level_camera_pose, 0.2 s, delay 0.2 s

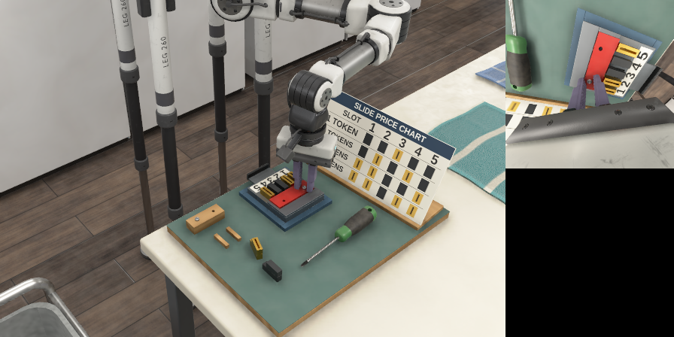R 105 852 1003, 0 100 1, -94 0 34, 16. Camera 915, 0 63 78, 100 0 0
R526713501500600501406500534016

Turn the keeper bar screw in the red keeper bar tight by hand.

R526713501500600500419500441016
